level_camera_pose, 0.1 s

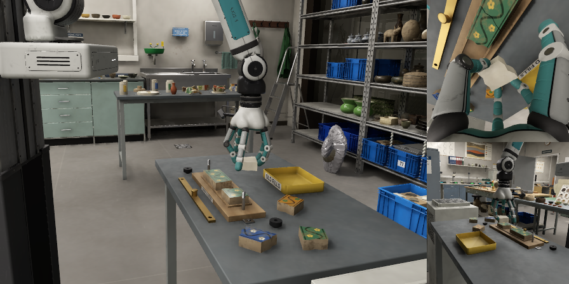R 104 290 1031, 0 100 0, 100 0 -3, 54, tips 0 -36 147, 97 -31 140, 20 28 147, -20 28 147, -101 -33 139. Base. Camera 397, 0 23 97, 100 -2 0
R526572508500600500600500497054t500500500i500500500m500500500r500500500l500500500 B500500500

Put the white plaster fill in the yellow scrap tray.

R539572516500600500591500460039t500507498m497495499r502495498
